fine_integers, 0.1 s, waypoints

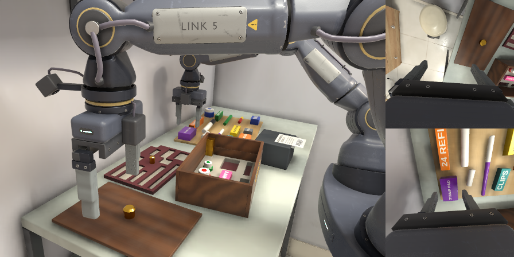R 622 -244 65, 0 0 -100, -100 9 0, 60. L 562 378 177, 0 0 -100, 0 -100 0, 110. Base. Camera 361 717 416, 23 -91 -35, -96 -26 5
62209,-24381,6520,21230,-23150,79,6044,56204,37817,17692,31409,-11,-17,11000,0,0,0

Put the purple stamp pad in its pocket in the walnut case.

62275,-24451,4853,21230,-23153,80,6044,56247,37819,17713,31412,-11,-3,11000,32,-12,1
